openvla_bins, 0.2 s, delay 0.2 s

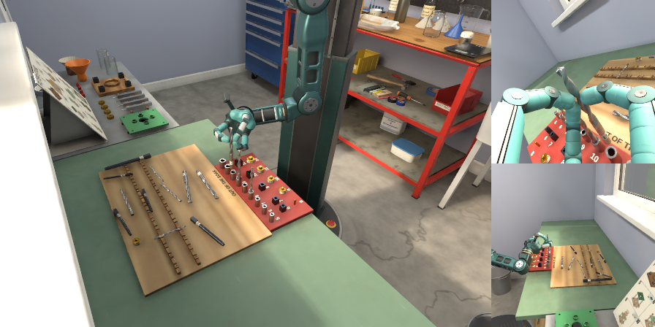R -34 -62 917, -15 59 -79, -51 64 58, 5, tips 0 -7 136, 16 9 137, -6 4 137. Base. Camera 657, 1 -80 -60

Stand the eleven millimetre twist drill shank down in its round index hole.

128 128 128 128 128 128 0 128 128 128 128 128 128 128 128 127 128 128 128
